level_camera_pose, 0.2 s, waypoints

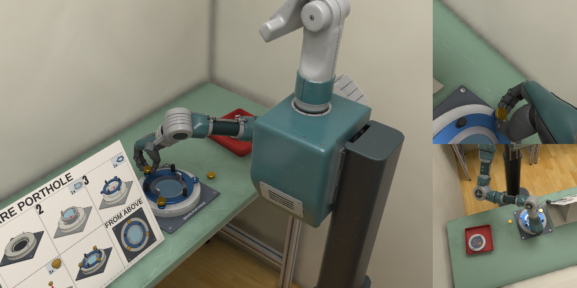R -168 1045 1281, -1 100 1, -82 -1 57, 18, tips 15 29 124, 24 63 126, 6 61 126, -10 43 55, -22 42 51. Base. Camera 1112, 2 60 80, 100 -3 0
R458761570499600501418499557018t500500500i500500500m500500500r500500500l500500500 B500500500

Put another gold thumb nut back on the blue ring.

R458761570500600501418499557016l501500501
